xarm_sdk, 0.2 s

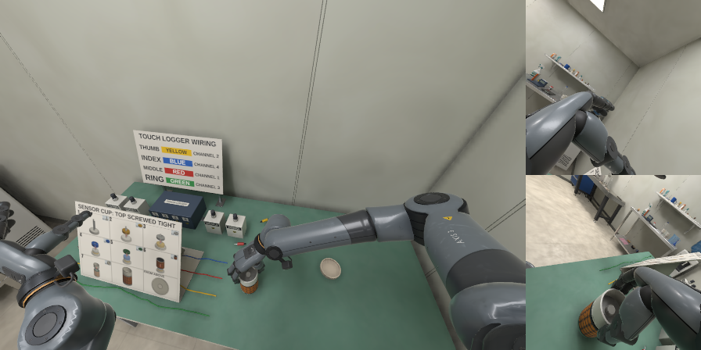R 412 2 102, 0 0 -100, -16 99 0, 61, tips 16 7 123, 27 84 124, 6 85 125, -14 42 56. L 429 387 469, 99 12 -3, 10 -92 -38, 96, tips 17 13 122, 29 -106 123, 6 -107 125, -18 -107 121. Base. Camera 134 -11 777, 75 -10 -65, -13 -99 0
right.set_servo_cartesian([411.9, 2.1, 101.7, -179.8, 0.1, -170.8])
right.set_gripper_position(538)
right.move_thumb(16.2, 7.1, 123.5)
right.move_index(26.9, 84.0, 124.5)
right.move_middle(5.6, 84.6, 125.1)
right.move_ring(-13.5, 42.3, 56.3)
left.set_servo_cartesian([428.7, 386.7, 469.0, -94.9, -67.4, -78.6])
left.set_gripper_position(850)
left.move_thumb(16.8, 12.6, 122.0)
left.move_index(29.1, -105.9, 123.5)
left.move_middle(5.6, -106.9, 124.6)
left.move_ring(-18.0, -107.0, 121.0)
base.move(0.0, 0.0, 0.0)

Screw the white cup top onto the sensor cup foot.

right.set_servo_cartesian([412.1, 1.0, 100.3, -179.7, 0.0, -170.8])
right.set_gripper_position(560)
right.move_thumb(16.2, 5.2, 123.5)
right.move_index(26.9, 85.4, 124.5)
right.move_middle(5.6, 86.6, 124.5)
right.move_ring(-13.4, 42.3, 56.2)
left.set_servo_cartesian([428.8, 386.5, 469.1, -94.9, -67.4, -78.6])
base.move(0.1, -0.1, 0.0)
